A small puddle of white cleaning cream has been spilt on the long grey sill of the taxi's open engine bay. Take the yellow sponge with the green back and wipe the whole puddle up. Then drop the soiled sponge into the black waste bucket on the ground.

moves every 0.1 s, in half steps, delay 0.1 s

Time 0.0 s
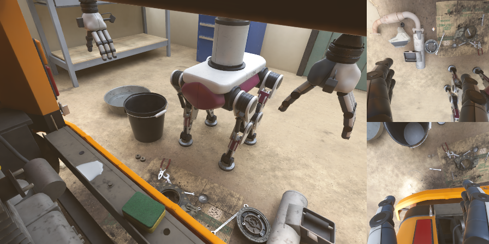C535 R412567461500600500576500435126t500425645i523574647m500574647r477574647e430434481 L582574354500600500424500565126t500576645i523426647m500426647r477426647e572438371

hold
R500520500
R500552500
R500578500
R500590500
R500584500
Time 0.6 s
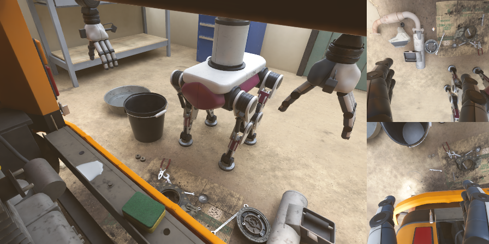C535 R412579461500600500576500435126t500425645i523574647m500574647r477574647e429443479 L582574354500600500424500565126t500576645i523426647m500426647r477426647e572439371

R500574500
R500550500
R502524501
hold
hold
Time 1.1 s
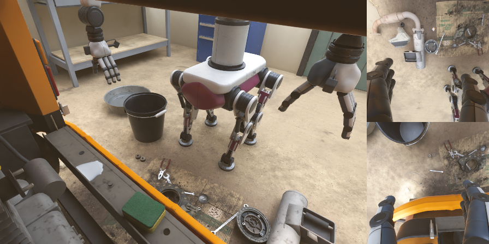C535 R412592461500600500576500435126t500425645i523574647m500574647r477574647e428458478 L582574354500600500424500565126t500576645i523426647m500426647r477426647e572438371

hold
R499502502 L500502500
R501514503501500498500e495512497 L501514503501500498500e506510492
R504532506e485528490 L505530504e515526483
R506552507503500499500e477542483 L505548504503500499500e522540473
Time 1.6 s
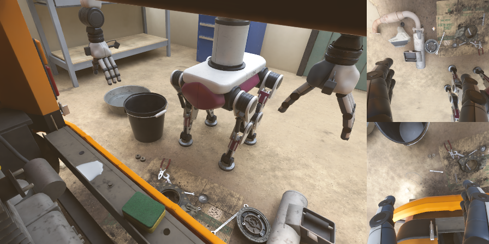C535 R412595462501600500576500435126t500425645i523574647m500574647r477574647e427459478 L583576354501600500424501565126t500576645i523426647m500426647r477426647e572439370

R503558504503500499500e475550479 L502556501503500499500e526548468
R502556501e475550477 L502556501e526548468
R500550500e478544476 L502550501500500500500e526544473
R502544501500500500500e481538475 L500544500e525540476
R500538500e483534474 L498538499e522536477
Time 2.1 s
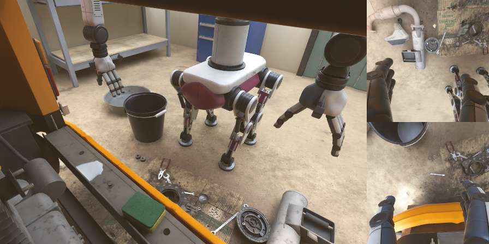C535 R413609463502600502576500435126t500425645i523574647m500574647r477574647e421472473 L584590355502600502424500565126t500576645i523426647m500426647r477426647e578452363

R499536497e484532473 L500536500e521534479
R499536497e484532473 L500536500e520534481
R497534496e484532473 L499536497e519534483
R495530496497500501500e487528472 L495534496499500502500e521534483
R494522493496500503500e490522471 L495526496496500503500e521526488
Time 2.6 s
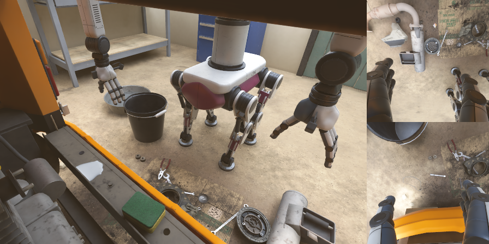C535 R413619463502600502576500435126t500425645i523574647m500574647r477574647e417481466 L583600354502600502424500565126t500576645i523426647m500426647r477426647e583461357

R494510493e496508476 L495512496e516512494
R494498495499500502500e500498487 L495500496e509502500
Re501496498 L499498497499500502500e502500501
R501502503500500500500 L502502501e498502499
Le498502499
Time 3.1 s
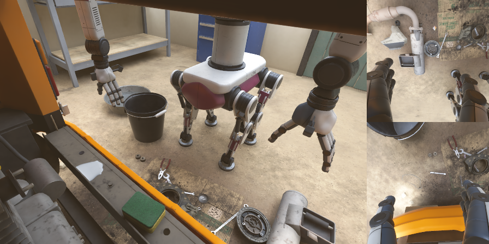C535 R411620461500600500576500435126t500425645i523574647m500574647r477574647e416482461 L582602353500600500424500565126t500576645i523426647m500426647r477426647e586464356

R502504501
hold
Li500495498r500495498
Li500487494r500487494
Li500481490r500481490
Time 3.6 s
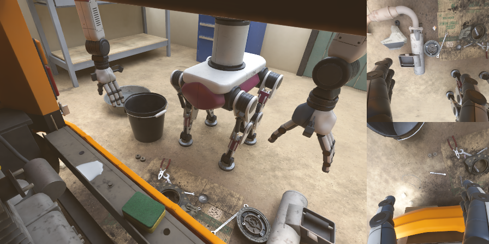C535 R412621461500600500576500435126t500425645i523574647m500574647r477574647e416483461 L582602353500600500424500565126t500576645i523423646m500426647r477423646e586464356

Li500485491r500485491
Li500487491r500487491
Li500488491r500488491
hold
hold
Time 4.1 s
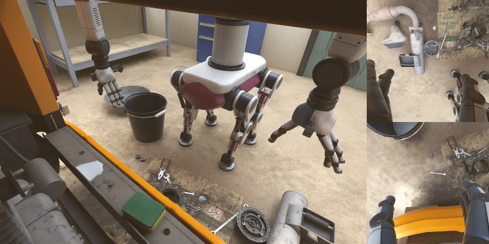C535 R412621461500600500576500435126t500425645i523574647m500574647r477574647e416483461 L582602354500600500424500565126t500576645i523400632m500426647r477400632e586464356

L477508498496496500500t500496500m500504500
L450518494488494501500t500490500m500505500
L423526490483492503500t500495500m500505500e511538492
L409530487480492504500t500497500m500504500e503548488
L399528485481490502500t500498500m500505500
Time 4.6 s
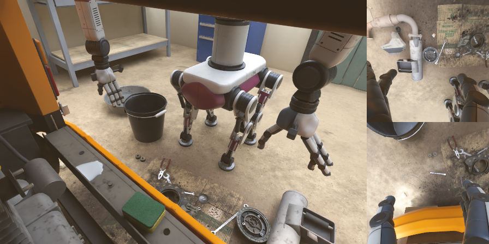C535 R412621461500600500576500435126t500425645i523574647m500574647r477574647e416483461 L571606352499600491421505561119t500569645i523398629m500432647r477398629e586468355

L394526481481490502500t500497500
L390522479483490503500t500499500
L392520480486492502500t500496501i500503502m500507502r500503502
L390518479488492501500t500501500i500500499m500502500r500500499
L390514476490492502500t500497501i500502501m500507501r500502501
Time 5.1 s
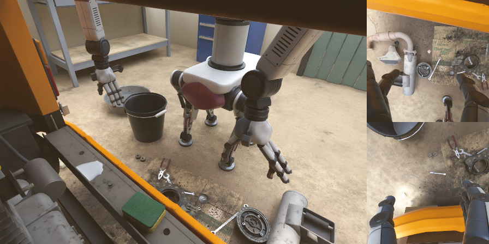C535 R412621461500600500576500435126t500425645i523574647m500574647r477574647e416483461 L543612346500597477416512553109t500566646i523399631m500439648r477399631e571480352

L390510474492494503500t500500499i500498498m500499499r500498498
L390506474495494502500m500496499
L391500473496496503500
L392496471498496504500
L393492469499498506500e436510527
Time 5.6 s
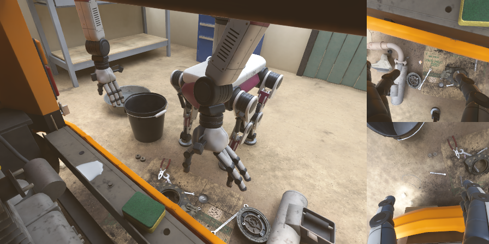C535 R412621461500600500576500435126t500425645i523574647m500574647r477574647e416483461 L514614339500596472413514548111t500566645i523398629m500437647r477398629e545484356

L393490469501500507500e454514522
L397486469503500508500e472518513
L405484472504502511500
L417482474504502511500
L432480476502502510500
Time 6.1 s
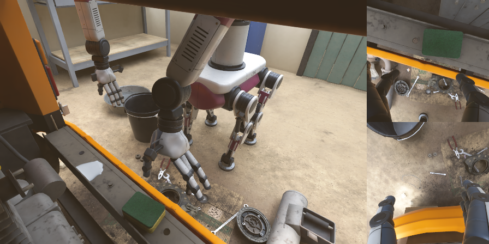C535 R412621461500600500576500435126t500425645i523574647m500574647r477574647e416483461 L488610332493596474412507548111t500566645i523398629m500437647r477398629e534488361

L445482480503504508500
L459488485503504508500
L476494491
L493498497
L500500500
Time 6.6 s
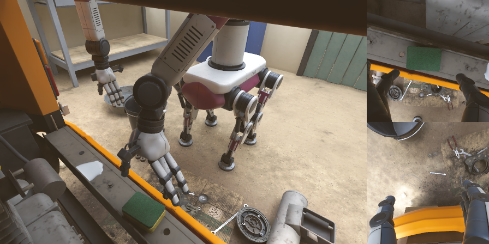C535 R412621461500600500576500435126t500425645i523574647m500574647r477574647e416483461 L476607328487596476413501550111t500566645i523398629m500437647r477398629e534492361

hold
hold
L502520490
L503540479
L503556475
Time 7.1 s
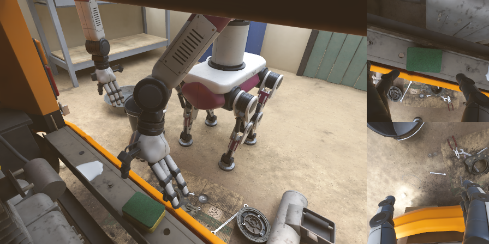C535 R412621461500600500576500435126t500425645i523574647m500574647r477574647e416483461 L477610327487596476413501550111t500566645i523398629m500437647r477398629e534494361

L500556476
L498550481499502502500
L495542487
L494532490
L494524495
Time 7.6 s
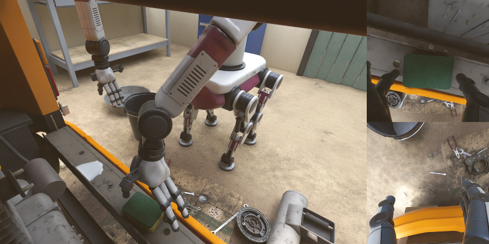C535 R412621461500600500576500435126t500425645i523574647m500574647r477574647e416483461 L476622322487596476414500550111t500566645i523398629m500437647r477398629e534510364

L497514496
hold
hold
hold
Lt500490500m500508500
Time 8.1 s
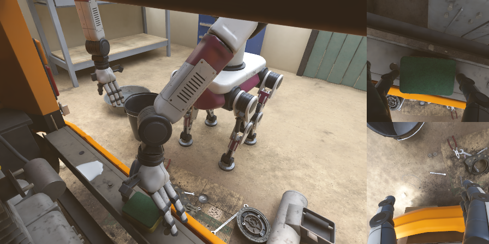C535 R412621461500600500576500435126t500425645i523574647m500574647r477574647e416483461 L476625321486596476414500550111t500566645i523398629m500437647r477398629e533515366

Lt500487500m500512500
Lm500512500
Lt500493500m500511500
Lt500495500m500505500
Lt500495500m500505500
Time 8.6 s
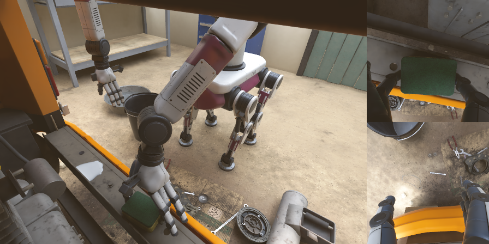C535 R412621461500600500576500435126t500425645i523574647m500574647r477574647e416483461 L476625321486596476414500550088t500555645i523398629m500449647r477398629e533515366

Lt500499500m500502500
Li500501501m500509500r500501501
Lt500498500i500503503m500511500r500503503
Lt500496500i500505504m500511500r500505504
L500490500t500494500i500506505m500510500r500506505
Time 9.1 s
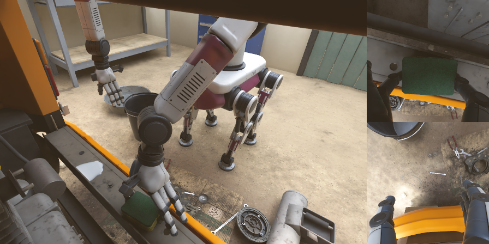C535 R412621461500600500576500435126t500425645i523574647m500574647r477574647e416483461 L476625321486596476414500550083t500554645i523400631m500454647r477400631e533515366

L500472500i500506505r500506505
L492454507t500494500i500506505m500509499r500506505
L478444523500502500500t500494500i500507505r500507505
L459454545500506500500t500493500i500507504m500509499r500507504
L439478564501510498500i500505503m500507500r500505503
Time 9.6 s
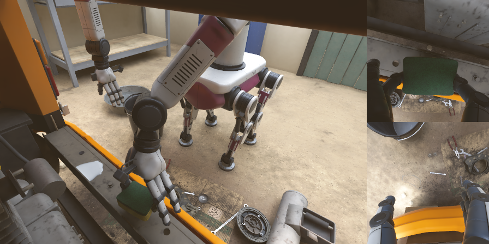C535 R412621461500600500576500435126t500425645i523574647m500574647r477574647e416483461 L473615324486596476414500551076t500552645i523409638m500458646r477409638e533506363

L428500577501510498500t500495500m500506500e445498536
L424508581502510501500t500496500i500498499m500505500r500498499e442508543
L425506579502512501500t500497500i500496497m500504500r500496497
L428508577500512500500i500494496r500494496
L434508568500510500500t500498500i500494496m500504500r500494496
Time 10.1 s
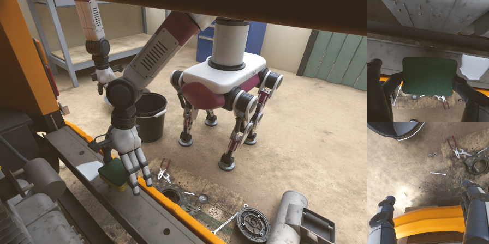C535 R412621461500600500576500435126t500425645i523574647m500574647r477574647e416483461 L454615344484596478420500559076t500551645i523410638m500457647r477410638e521504372

L442506561500508500500i500495496m500504500r500495496
L452502550499506502500i500496497r500496497
L463504540500506500500i500496497m500504500r500496497
L475502524
L489502510
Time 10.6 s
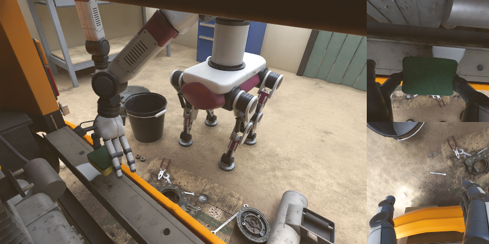C535 R412621461500600500576500435126t500425645i523574647m500574647r477574647e416483461 L441616357483596479424500565077t500551644i523402633m500456647r477402633e512509382

Li500499499r500499499
Li500499499r500499499
L500500500m500504500
L500502500i500499499r500499499
L497520501
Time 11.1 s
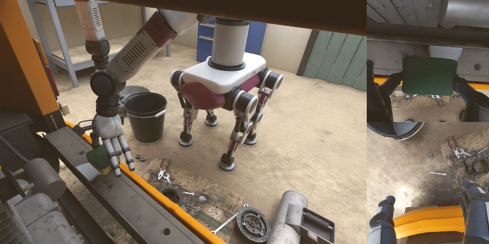C535 R412621461500600500576500435126t500425645i523574647m500574647r477574647e416483461 L440616358483596479424500565078t500551644i523401632m500456647r477401632e511510383

L495538502m500505500
L495542502499502502500t500496501i500501501m500507500r500501501
L496532500i500502502m500508500r500502502
L497518501t500495500i500503503r500503503
L499508502t500495500i500505504m500508499r500505504
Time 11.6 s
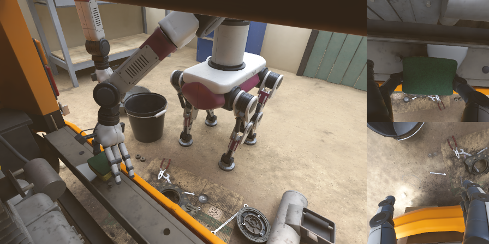C535 R412621461500600500576500435126t500425645i523574647m500574647r477574647e416483461 L439624359482596479424500565077t500551645i523402632m500457647r477402633e511519388

Lt500496500m500506499
hold
Lt500497500i500500499m500504500r500500499
Lt500499500i500499499m500502500r500499499
Lt500505501i500495497m500493501r500495497
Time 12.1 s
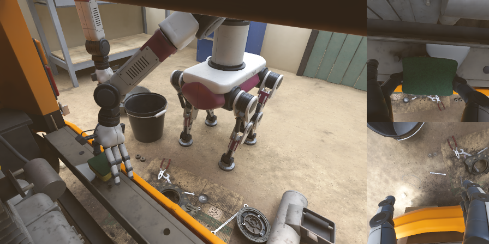C535 R412621461500600500576500435126t500425645i523574647m500574647r477574647e416483461 L439625359482596479424500565076t500551645i523406636m500457647r477406636e511521389

Lt500512501i500494496m500483501r500494496
Lt500514500i500494495m500482500r500494495
Lt500512499m500486498
Lt500506499m500494498
hold
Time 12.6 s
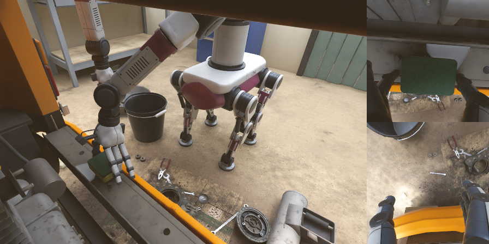C535 R412621461500600500576500435126t500425645i523574647m500574647r477574647e416483461 L439625359482596479424500565111t500565645i523399630m500437647r477399630e511520389

Lt500501500
Lt500501500
Lt500500501
L501488503t500499500
L504470506t500499500m500500501
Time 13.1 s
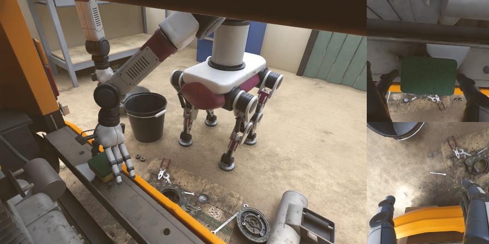C535 R412621461500600500576500435126t500425645i523574647m500574647r477574647e416483461 L439625359482596479424500565113t500566645i523398629m500436646r477398629e511520389

L514446509
L524428514501500498500e501394456
L548432507501498498500e510388456
L580456496
L605482484
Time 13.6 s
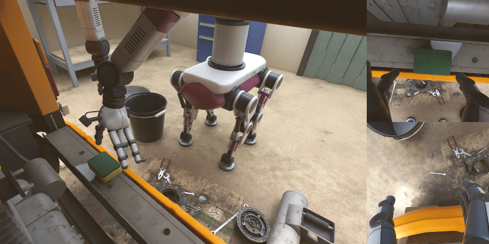C535 R412621461500600500576500435126t500425645i523574647m500574647r477574647e416483461 L447610361482596478424500565112t500565645i523398629m500436647r477398629e511500379

L612496478501500498500
L613504476
L613508476
L612508478
L608508478
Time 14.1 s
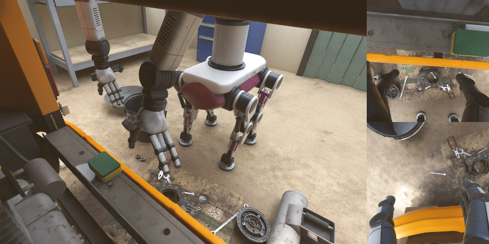C535 R412621461500600500576500435126t500425645i523574647m500574647r477574647e416483461 L476610355482596478424500565112t500565645i523398629m500436647r477398629e521484370

L599506478
L586506481
L571504485
L559504488
L539504492
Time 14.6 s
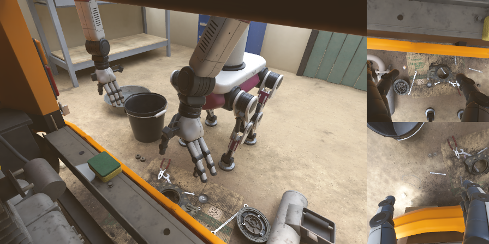C535 R412621461500600500576500435126t500425645i523574647m500574647r477574647e416483461 L498611350482596478424500565112t500565645i523398629m500436647r477398629e540483359

L518502495
hold
hold
hold
Ri500502499r500502499
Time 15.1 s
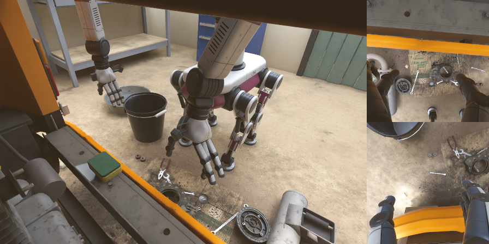C535 R412621461500600500576500435126t500425645i523574647m500574647r477574647e416483461 L502612349483596478424501565112t500565645i523398629m500436647r477398629e544483357

Ri500510496r500510496
Ri500517491r500517491
Ri500515492r500515492
Ri500520486r500520486
hold
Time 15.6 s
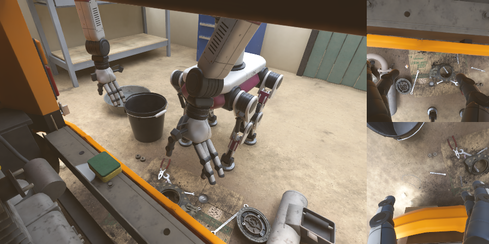C535 R412621461500600500576500435126t500425645i523590639m500574647r477590639e416483461 L502612349483596478424501565112t500565645i523398629m500436647r477398629e544483357

hold
hold
hold
R501500498
R509504491501498498500
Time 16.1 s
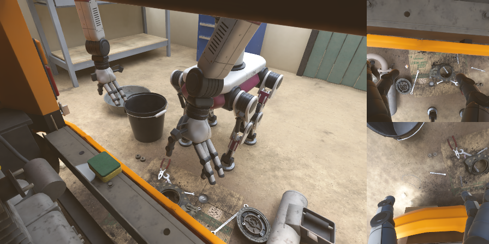C535 R412621461500600500576500435126t500424645i523602629m500574647r477602629e416483461 L502612349483596478424501565112t500565645i523398629m500436647r477398629e544483357

R522508477500494496500
R539514461500492491500
R552516447501488489500
R564520435501486489500e514524485
R570520423502484490500e515530483
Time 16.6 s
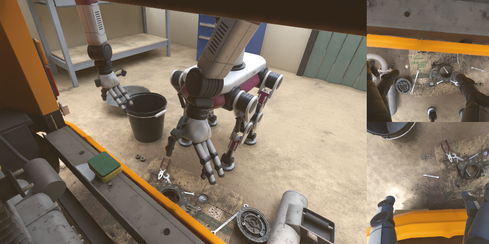C535 R421624452506600501581495441126t500424645i523602629m500574647r477602629e418486459 L502612349483596478424501565112t500565645i523398629m500436647r477398629e544483357

R569520411500482496500e518534482
R570518400497482501500e521538479
R564512389494486508500e524538478
R556506378490490513500e528538478
R547498365482496518500e530538479
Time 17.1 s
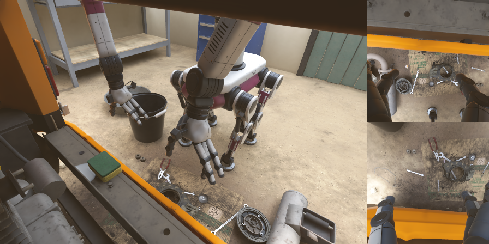C535 R439628427506600501588495453126t500424645i523602629m500574647r477602629e423495454 L502612349483596478424501565112t500565645i523398629m500436647r477398629e544483357

R537486358476502522500e529536481
R529478356469508523500e531536482
R521468359465514523500e530532483
R516458368461518521500e527530486
R509452383462518520500e523526489
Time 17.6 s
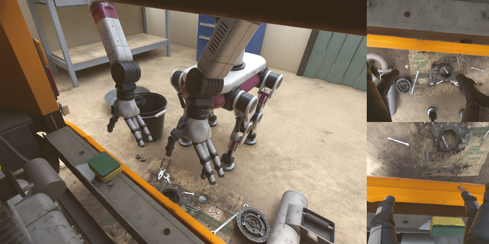C535 R446622390485596478585501448126t500424645i523602629m500574647r477602629e431504449 L502612349483596478424501565112t500565645i523398629m500436647r477398629e544483357

R503454400465518517500e520522492
R500458420470518512500e516518494
R499466442477514507500e511514496
R498478466485508504500e504508500
R500490487492502503500
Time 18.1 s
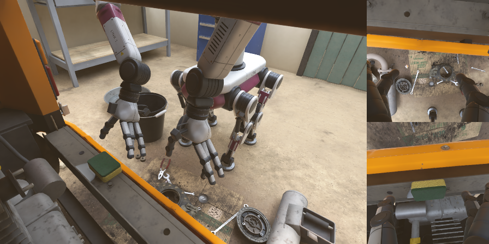C535 R446612368470586458576495435126t500424645i523602629m500574647r477602629e436510446 L502612349483596478424501565112t500565645i523398629m500436647r477398629e544483357

hold
hold
hold
R487522490t500506500m500495500
R475544479498500499500t500510500
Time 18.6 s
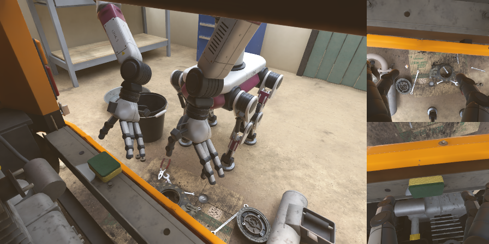C535 R446611367469585456576494435126t500424645i523602629m500573647r477602629e436510446 L502612349483596478424501565112t500565645i523398629m500436647r477398629e544483357

R474554476t500505500m500496500
R478548476t500503500m500496500
R483536479t500502500m500496500
R487528485m500499500
R493514492t500508502i500498502m500487503r500498502
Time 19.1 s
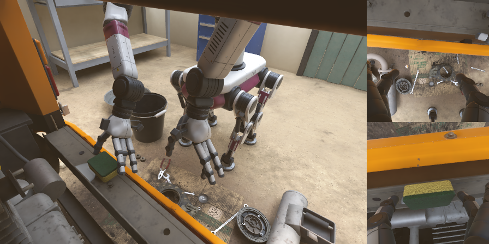C535 R440623361470585456576494435115t500433646i523602629m500565647r477602629e444521446 L502612349483596478424501565112t500565645i523398629m500436647r477398629e544483357

R497506496t500501499i500501500m500499499r500501500
Rt500509502i500498501m500485502r500498501
Rt500522502i500496503m500466499r500496503
Rt500497499i500502499m500505499r500502498
Rt500500498i500504496m500506498r500504496
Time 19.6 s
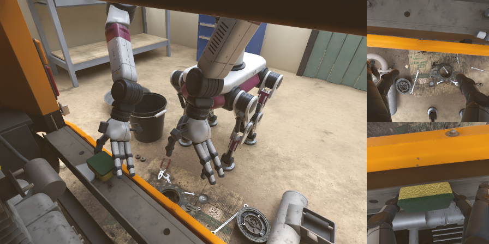C535 R440624360470585456576493435082t500445648i523597634m500544649r477597634e446523445 L502612349483596478424501565112t500565645i523398629m500436647r477398629e544483357

Rt500495498m500503498
Rt500502499i500501499m500490498r500501499
Ri500498502m500490499r500498501
Rt500508499i500505496m500498499r500505496
Rm500499500
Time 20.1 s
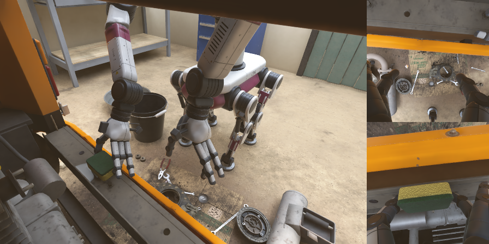C535 R440624360470584456576494435088t500441646i523597634m500547647r477595635e446523445 L502612349483596478424501565112t500565645i523398629m500436647r477398629e544483357

Rt500502500m500498500
Rt500503500i500501499m500491500r500502498
Rt500504501i500497503m500489500r500497502
Rt500506501i500495504m500489500r500495504
R500490500t500507500i500495504m500491499r500496503
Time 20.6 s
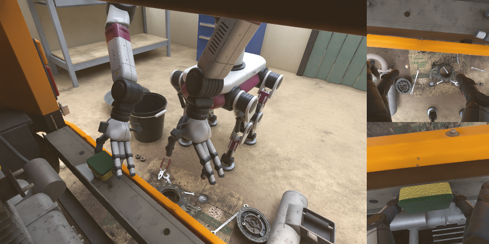C535 R440624360470584456576494435082t500445645i523599633m500544647r477597634e446523445 L502612349483596478424501565112t500565645i523398629m500436647r477398629e544483357

R500474500t500507500i500496503m500491499r500498501
R498458499i500495504
R496448500t500506500m500491500e468460502
R487460498i500498502m500493500
R476488495502498501500t500505500i500502499m500494500r500506496
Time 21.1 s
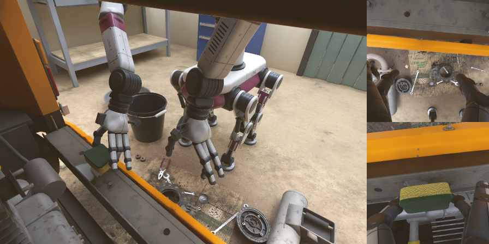C535 R439615360470584456576494435075t500448645i523592638m500541647r477589640e441517445 L502612349483596478424501565112t500565645i523398629m500436647r477398629e544483357

R478508494t500504500i500504497m500495500r500507495
R488508497t500503500i500505496m500496500r500508494
Ri500504496r500506495
R500500500i500503497m500496500r500505496
Ri500504496r500505496
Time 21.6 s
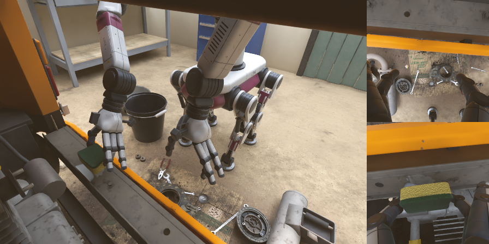C535 R435615359470585456577494436076t500448645i523595636m500542647r477594636e440516446 L502612349483596478424501565112t500565645i523398629m500436647r477398629e544483357

R500504500t500503500r500505496
R500516500i500506495m500496499r500504496
R501530498500502500500
R499538497i500506495r500502498
R498536499t500503500
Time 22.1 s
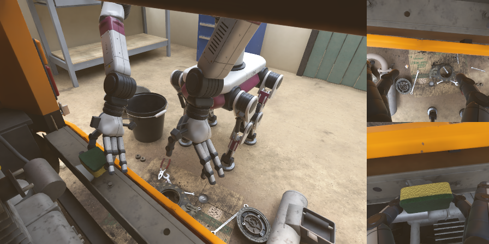C535 R435620359470585457576494436078t500448645i523597634m500543647r477597634e443519446 L502612349483596479424501565112t500565645i523398629m500436647r477398629e544483357

R497526501
R496516503m500495500
R492508507
R485502513
R468500525
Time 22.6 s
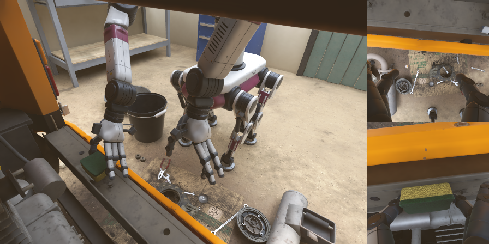C535 R434625360469585456576494435078t500448645i523599633m500544646r477597634e446525446 L502612349483596478424501565112t500565645i523398629m500436647r477398629e544483357

R456500537e447486523
R452500541
R452500539
R458500527
R468500511
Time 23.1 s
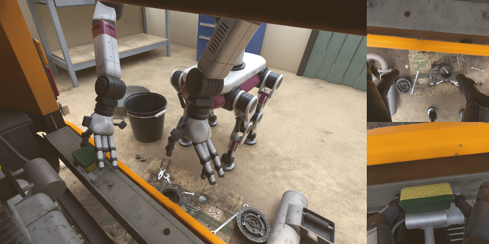C535 R423625369469585456576494436078t500448645i523599633m500544647r477597634e435521451 L502612349483596478424501565112t500565645i523398629m500436647r477398629e544483357

R484500492
R500500476
R524500463
R541500460
R548500459t500503500
